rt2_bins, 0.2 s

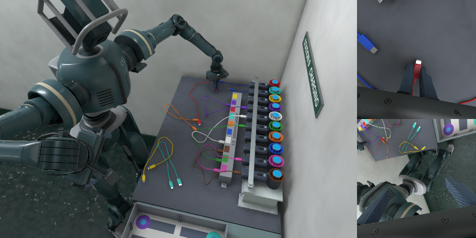R 356 -313 469, -28 52 -81, 14 -81 -57, 110. L 267 657 23, 8 -5 -100, -61 -79 -1, 12. Base. Camera 753 -563 1012, -38 61 -69, 85 52 -1

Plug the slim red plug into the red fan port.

0 128 128 128 128 128 128 0 137 128 158 126 125 151 254 128 128 128
